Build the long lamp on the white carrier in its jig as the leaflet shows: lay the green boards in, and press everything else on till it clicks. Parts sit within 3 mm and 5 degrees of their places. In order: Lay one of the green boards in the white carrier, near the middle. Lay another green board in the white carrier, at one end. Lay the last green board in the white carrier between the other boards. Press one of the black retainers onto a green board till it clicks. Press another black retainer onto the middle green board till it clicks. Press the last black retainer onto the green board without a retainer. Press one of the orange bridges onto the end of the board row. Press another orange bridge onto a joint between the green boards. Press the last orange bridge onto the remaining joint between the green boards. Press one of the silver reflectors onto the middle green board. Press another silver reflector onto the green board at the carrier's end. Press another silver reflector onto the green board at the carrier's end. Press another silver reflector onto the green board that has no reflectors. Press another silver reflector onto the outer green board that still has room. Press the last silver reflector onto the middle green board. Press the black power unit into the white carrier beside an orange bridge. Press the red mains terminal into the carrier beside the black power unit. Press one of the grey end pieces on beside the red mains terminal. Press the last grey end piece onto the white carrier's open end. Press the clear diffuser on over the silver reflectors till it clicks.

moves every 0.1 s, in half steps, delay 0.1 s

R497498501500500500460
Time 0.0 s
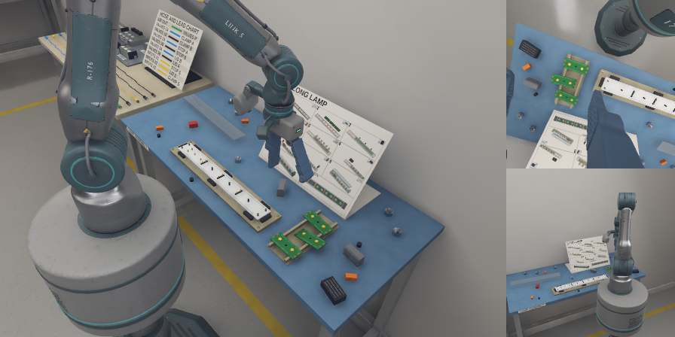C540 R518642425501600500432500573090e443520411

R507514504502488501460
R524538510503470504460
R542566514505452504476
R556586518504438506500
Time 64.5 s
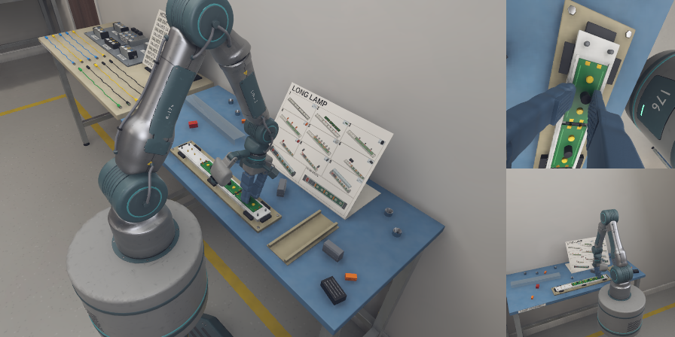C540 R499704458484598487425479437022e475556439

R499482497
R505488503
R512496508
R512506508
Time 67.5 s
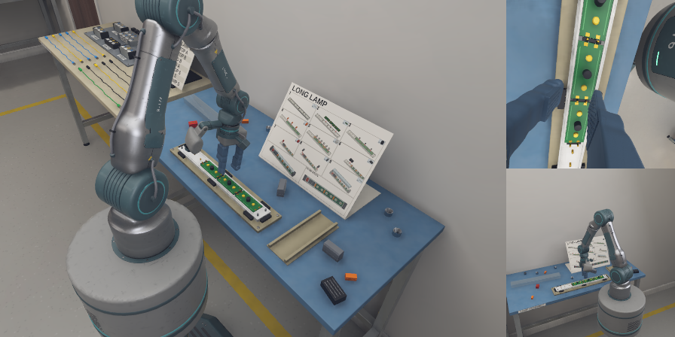C540 R477696485485598489417481447038e458553448

R424500583504512500500
R424502583504510500500
R423502585503510499500
R423502585503512499500
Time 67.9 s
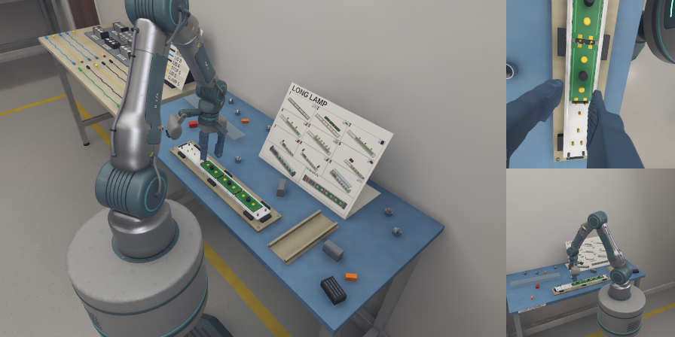C540 R460696504486599491413484453038e450556456

R424502583504512500500
R427502582504512500500
R426502584503512499500
R423504585503510499500
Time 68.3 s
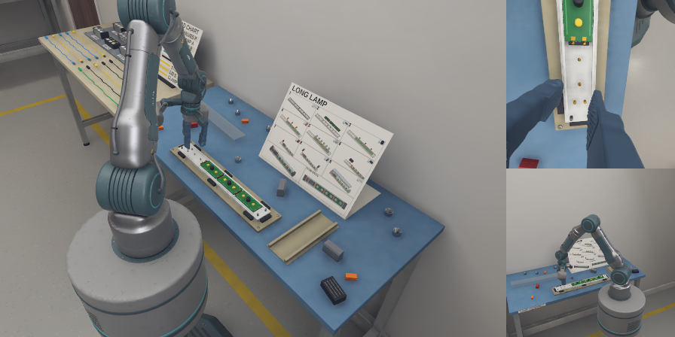C540 R444697523487599493409485461038e442561466

R424506583503510499500
R426506584503512499500
R426506584503512499500
R426508584503510499500
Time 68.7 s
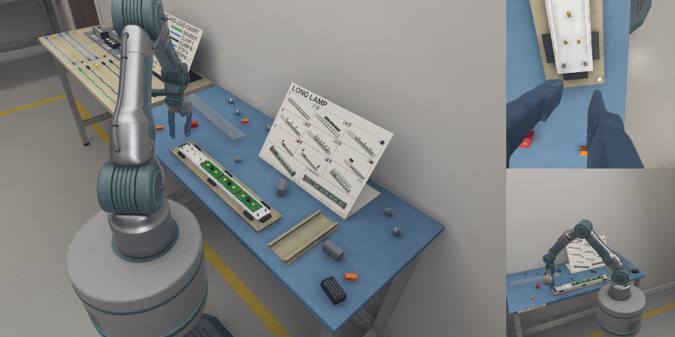C540 R427698541488599495406487469038e433569476

R425510581503510499500
R425514581503512499500
R428518579503512499500
R444524564503508499500
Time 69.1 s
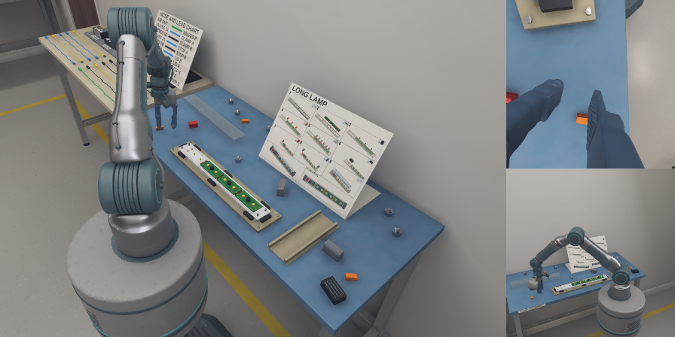C540 R410701560489599496403489477038e424580486

R461524543504506500500
R481514520
R496502505
hold
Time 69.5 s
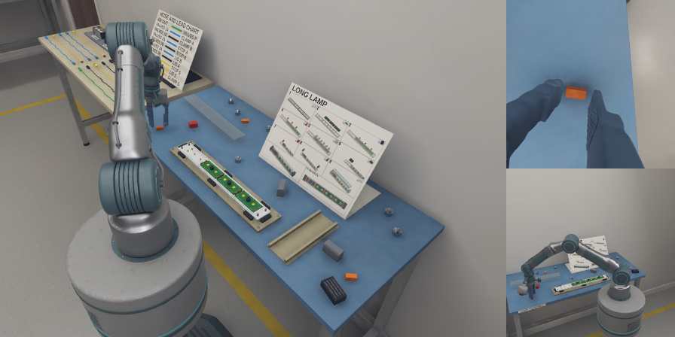C540 R401706570490599497402490481038e419590492

R501498498
hold
hold
hold
R502496496
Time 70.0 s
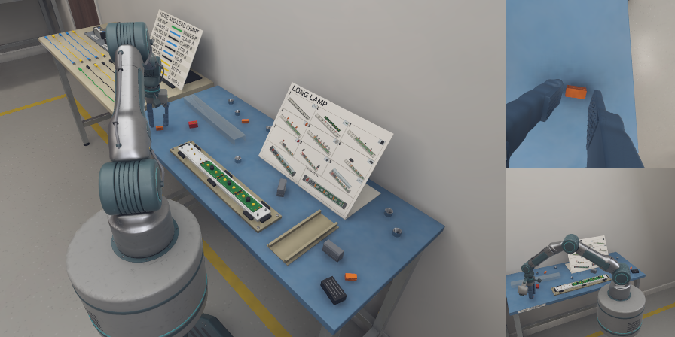C540 R401706570490599498402489481038e419590492

hold
hold
hold
R500514496500490500500
R502528496500482500500
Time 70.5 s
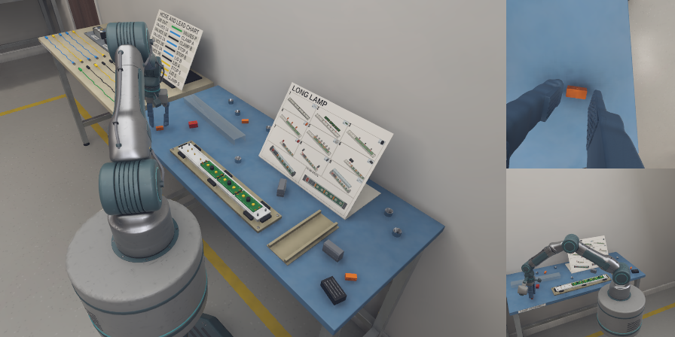C540 R402706570489599498402489481038e420590492

R503524499500486500500
R504510500
R505502498
hold
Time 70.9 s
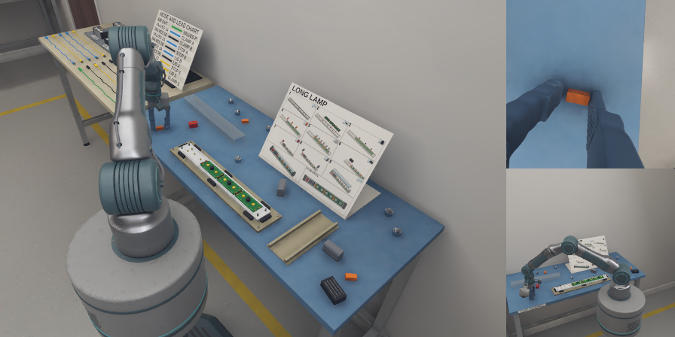C540 R402711570490599497404489472038e420593494

hold
R499496497500500500461
hold
hold
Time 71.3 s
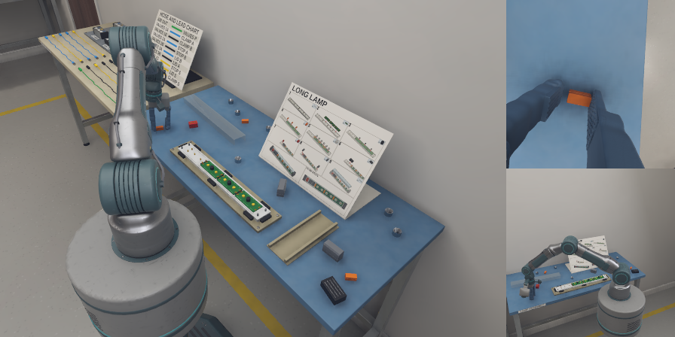C540 R403711570490599497404489472037e420593494

hold
hold
hold
R499482497
R503466495
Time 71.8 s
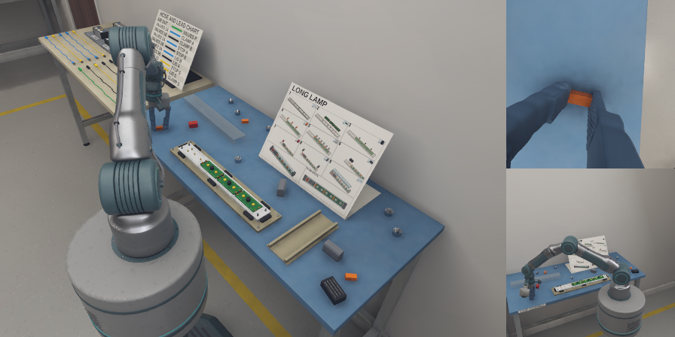C540 R403711570490599497404489472029e420593494

R516464477
R533470456500496500500
R551474436500490500500
R565478421500486500500
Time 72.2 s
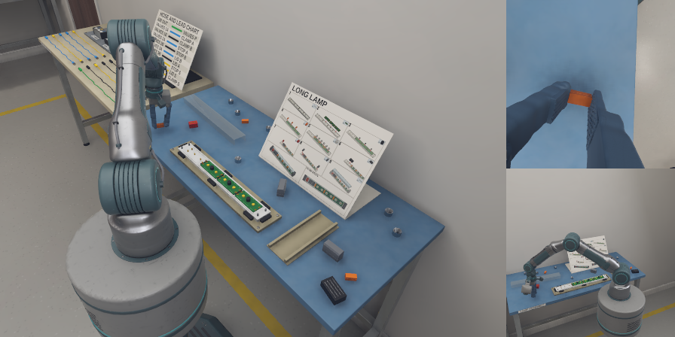C540 R406705566490599497405489471029e422586490

R569480413498484499500
R569478413498484499500
R571476414498484499500
R572478413498484499500
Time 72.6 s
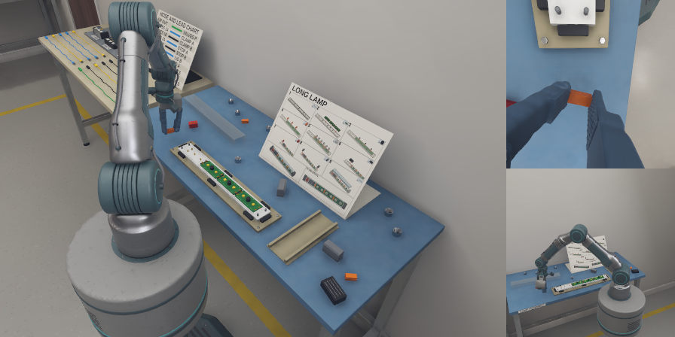C540 R421701549490599497409489461029e429573480

R572482413498484499500
R571488414498484499500
R572492413498482499500
R572496413498482499500
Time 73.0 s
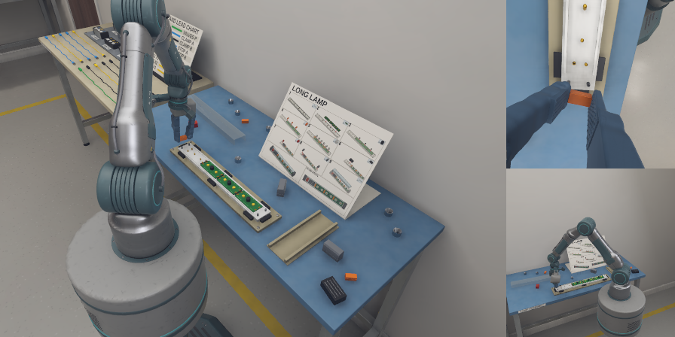C540 R436698530490599495414489450029e437563469

R572500413498484499500
R570506416498486499500
R557514432499488497500
R539518452499492497500
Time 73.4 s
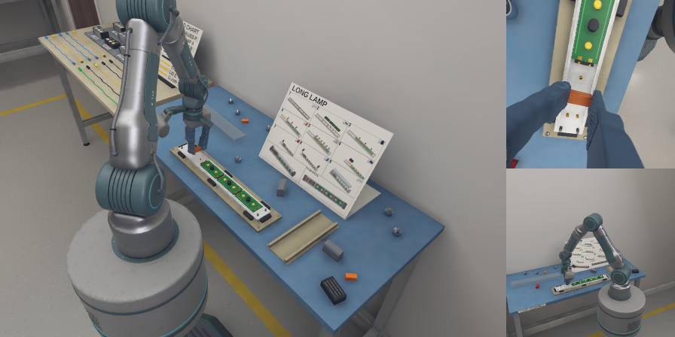C540 R452698512491599494421489439029e445557460

R520512477
hold
hold
hold
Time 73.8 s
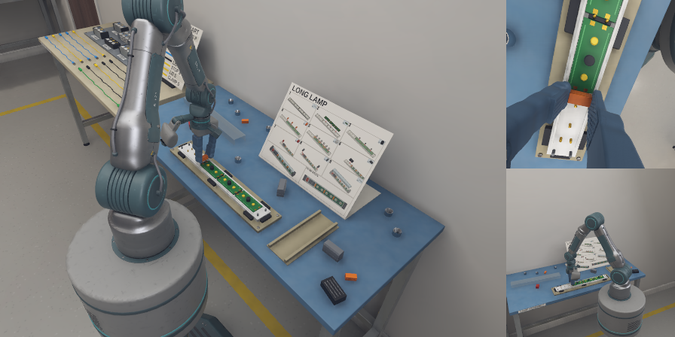C540 R457701505492599493423490437029e448557459

R500504496
R500510496500502500500
R498508499
R496502505
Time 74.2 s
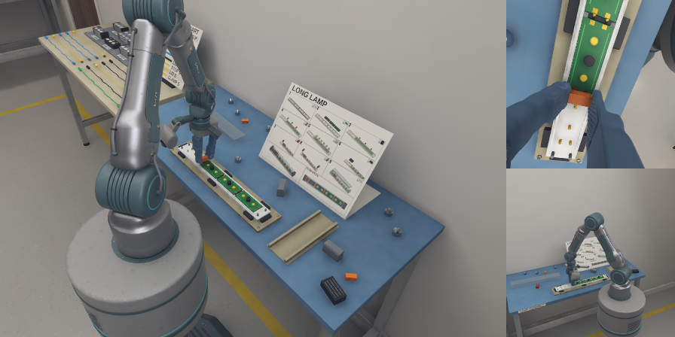C540 R457702505492599493423490437029e448558460

R498500504
R504500500
R502500496
R495500493
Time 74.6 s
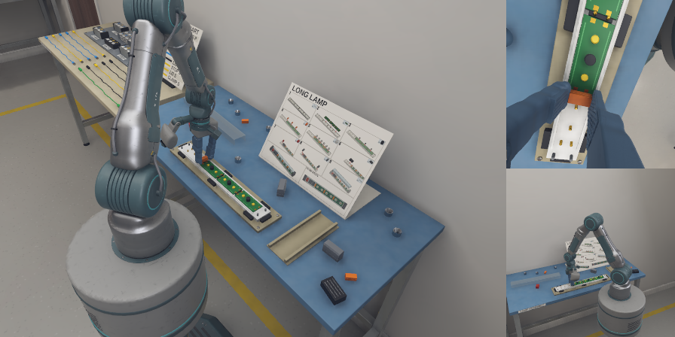C540 R457703506492599493423489437029e448558461

R496502494
R499502497
R499508497
R499510497
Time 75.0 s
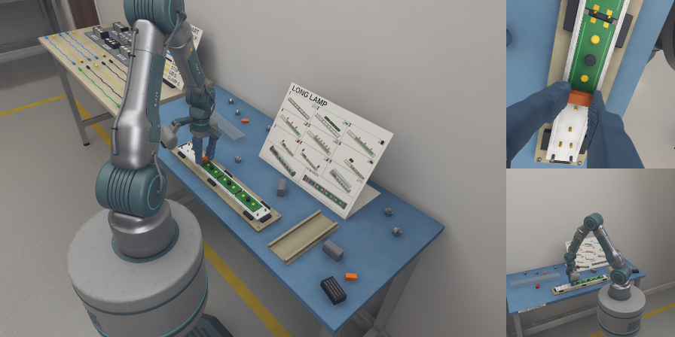C540 R457704506492599493423489437029e448559462

R497510496
hold
R497502496
R499494497
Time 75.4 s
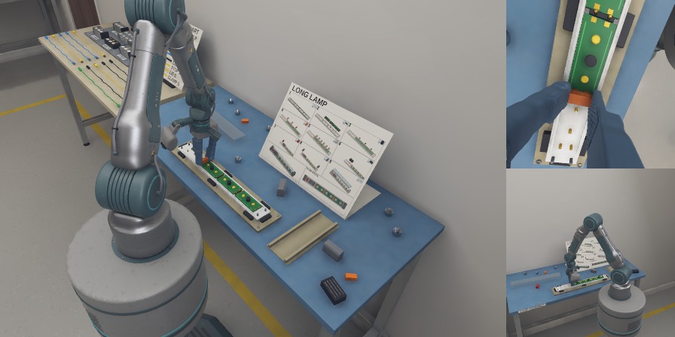C540 R457704506492599494423490437029e448559462

R499492497
hold
R499492497
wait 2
R499496497
R499500497500500500512
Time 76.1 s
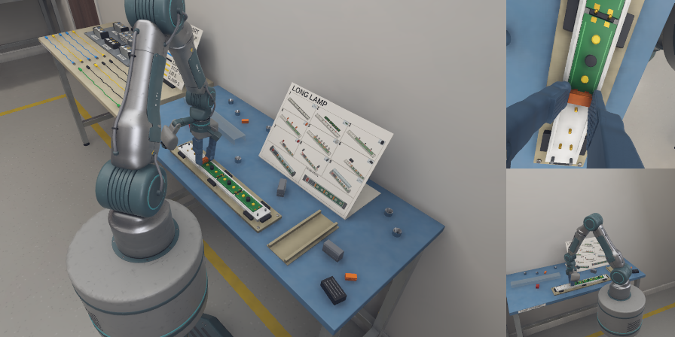C540 R457704506492599493423490437029e448559462

hold
hold
hold
hold
